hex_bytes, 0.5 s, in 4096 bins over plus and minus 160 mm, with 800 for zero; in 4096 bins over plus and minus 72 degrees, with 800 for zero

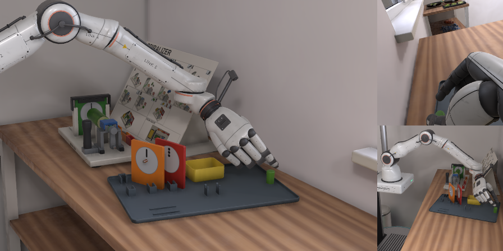R 229 556 1554, 70 70 11, 16 0 -99, 16, tips 22 40 176, 22 93 178, 9 62 106, -14 57 94, -31 55 84. Base. Camera 1450, 1 29 96, 100 -2 0

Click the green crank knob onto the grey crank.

68A80296D7FB80C7FBE7B7FF82B7F98047D87F9800800800800800800800800800800800800
